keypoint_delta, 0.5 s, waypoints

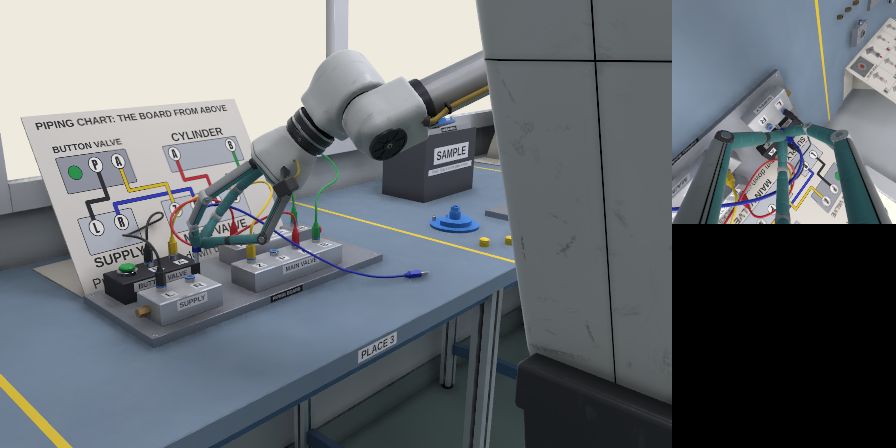R -183 269 804, -69 71 12, -66 -70 28, 1, tips 0 -3 194, 9 2 197, -9 2 197. Base. Camera 1187, 0 29 96, 100 -1 0

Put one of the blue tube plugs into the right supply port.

R486522524505506502480477499t500513495i474488488m525489489 B500500500
